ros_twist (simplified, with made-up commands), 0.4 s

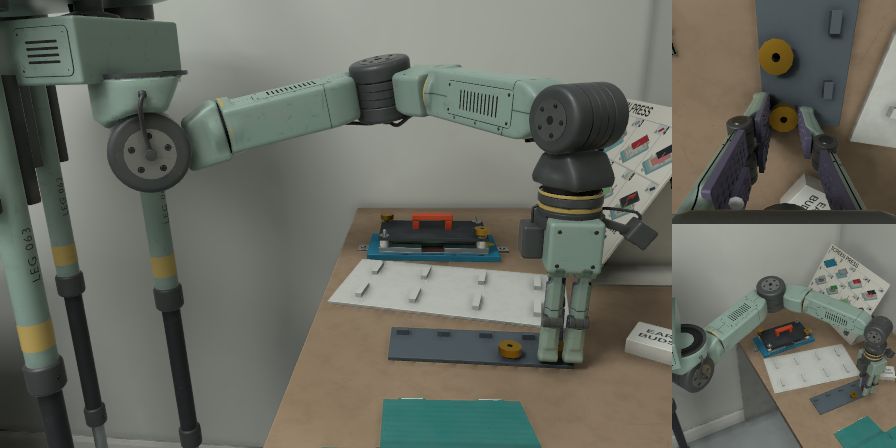R 785 -28 28, 0 0 -100, -20 98 0, 24. Base. Camera 762 -627 339, -36 89 -29, 93 36 -4

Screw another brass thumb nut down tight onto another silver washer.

twist: {linear: {x: -0.001, y: 0.001, z: 0.008}, angular: {x: 0.00, y: 0.00, z: 0.01}}
gripper: {position: 0.015}
cmd_vel: {linear: {x: 0.000, y: 0.000}, angular: {z: 0.000}}
